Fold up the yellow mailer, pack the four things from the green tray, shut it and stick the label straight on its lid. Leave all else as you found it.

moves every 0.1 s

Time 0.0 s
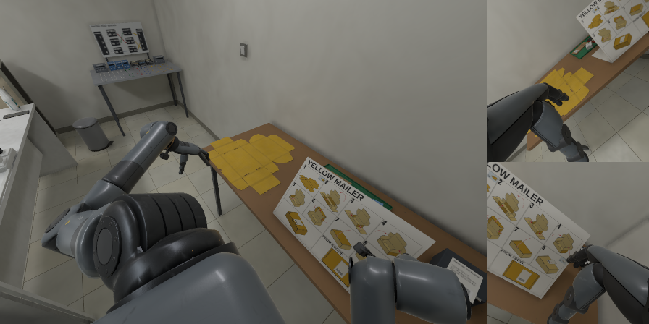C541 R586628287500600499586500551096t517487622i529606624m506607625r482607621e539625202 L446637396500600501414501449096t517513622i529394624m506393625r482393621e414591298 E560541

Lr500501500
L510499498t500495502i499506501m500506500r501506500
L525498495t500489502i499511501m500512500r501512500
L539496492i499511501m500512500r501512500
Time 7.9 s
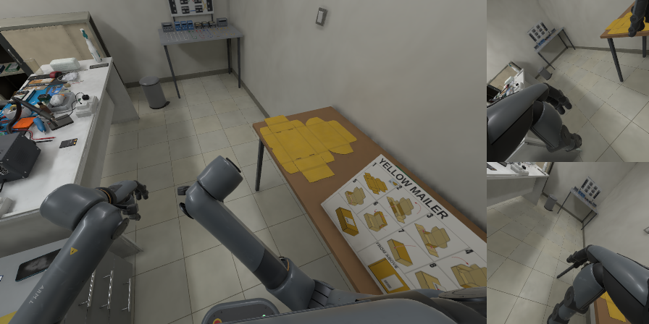C548 R481625333501600500487500599096t517487622i529606624m506607625r482607621e541622256 L420628318500600500514500401052t517487624i527419625m506419625r484418621e401608213 E493549

R501500500 L501500500 B500500550
B500500544
B500500537
L501500501 B500500531
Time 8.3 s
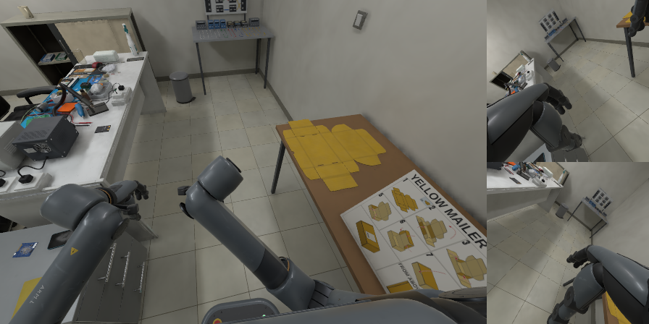C548 R481625333501600500487500599096t517487622i529606624m506607625r482607621e541622256 L420628318500600500514500401052t517487624i527419625m506419625r484418621e401608212 E493549

R501500500 B500500525
B500500519
B500500512
R501500500 L501500500
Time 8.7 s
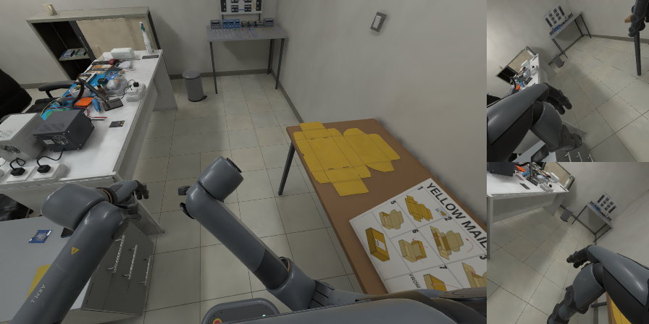C548 R481625333501600500487500599096t517487622i529606624m506607625r482607621e540622256 L420628318500600500514500401052t517487624i527419625m506419625r484418621e401608212 E493549

B502500500
B507500499
L500500501500501500500 B514500499
B520500499
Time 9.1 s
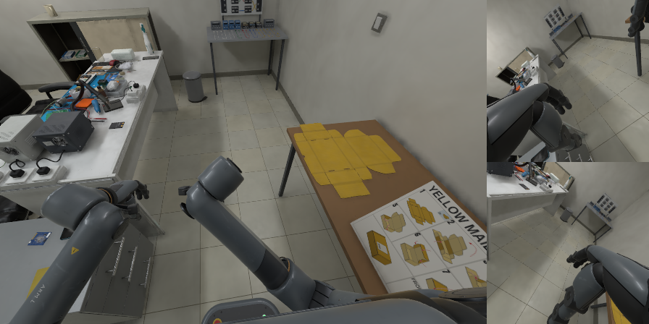C548 R481625333501600500487500599096t517487622i529606624m506607625r482607621e540622256 L420628319500600500513500401052t517487624i527419625m506419625r484418621e401608211 E493549

L499501503500500500500 B525500500
B530500500
B536500500
L501500500 B541500500
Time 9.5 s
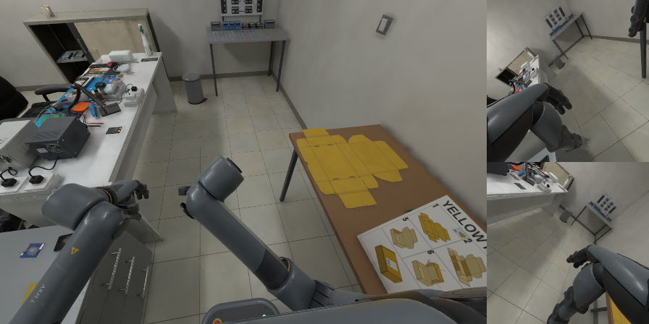C548 R481625333501600500487500599096t517487622i529606624m506607625r482607621e541622255 L420628319500600500513500401052t517487624i527419625m506419625r484418621e401608210 E493549

B546500500
B550500500
B555500500
B558500501
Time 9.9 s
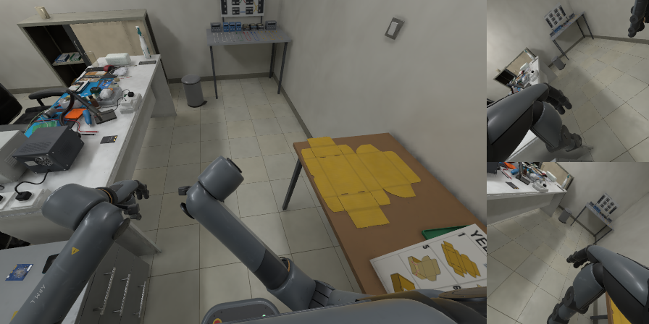C548 R481625333501600500487500599096t517487622i529606624m506607625r482607621e541622253 L420628319500600500513500401052t517487624i527419625m506419625r484418621e401608209 E493549

B562500501
B565500501
B568500500
B570500500
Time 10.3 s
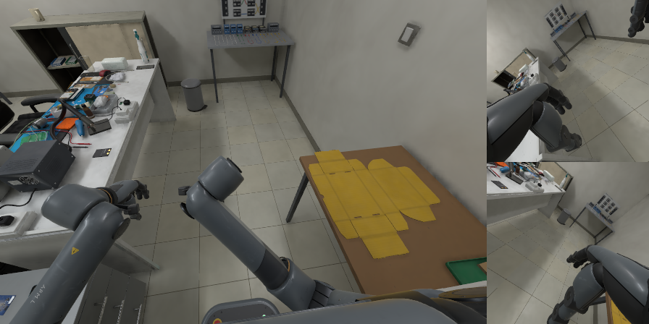C548 R481625333501600500487500599096t517487622i529606624m506607625r482607621e541622253 L420628319500600500513500401052t517487624i527419625m506419625r484418621e401608208 E493549

B572500500
B574500500
B575500500
B575500500
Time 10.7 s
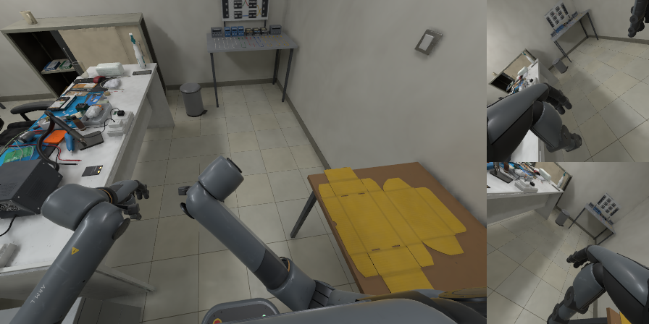C548 R481625333501600500487500599096t517487622i529606624m506607625r482607621e541622252 L420628319500600500513500401052t517487624i527419625m506419625r484418621e402608207 E493549

B575500501
B574500501
B574500500
B572500500
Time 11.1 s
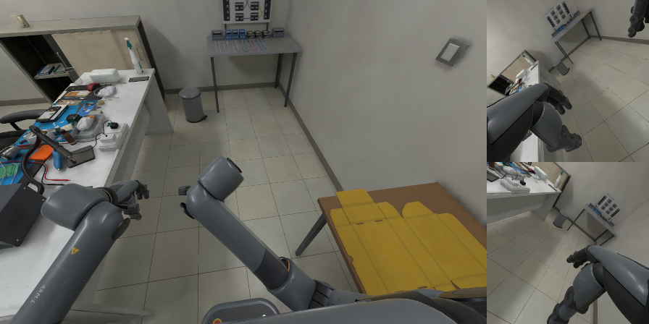C548 R481625333501600500487500599096t517487622i529606624m506607625r482607621e541622252 L420628319500600500513500401052t517487624i527419625m506419625r484418621e401608208 E493549

B570500500
B568500501
B566500500
B562500500
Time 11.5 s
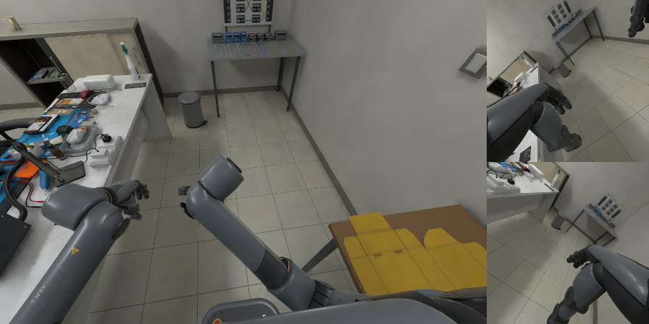C548 R481625333501600500487500599096t517487622i529606624m506607625r482607621e541622253 L420628319500600500513500401052t517487624i527419625m506419625r484418621e401608208 E493549

B559500500
B555500501
B551500500
B547500500
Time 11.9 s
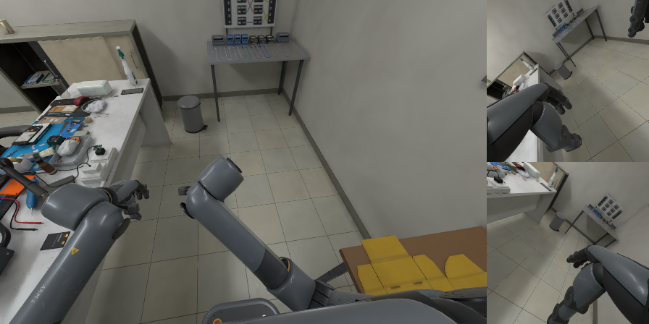C548 R481626333501600500487500599096t517487622i529606624m506607625r482607621e541622253 L420628318500600500513500401052t517487624i527419625m506419625r484418621e401608209 E493549

B542500500
B536500500
B531500500
L500499498 B526500500
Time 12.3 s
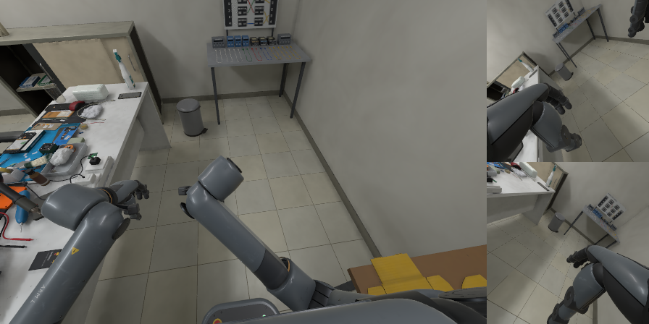C548 R481626333501600500487500599096t517487622i529606624m506607625r482607621e541622254 L420628318500600500513500401052t517487624i527419625m506419625r484418621e401608210 E493549

B520500500
B514500500
B508500500
hold
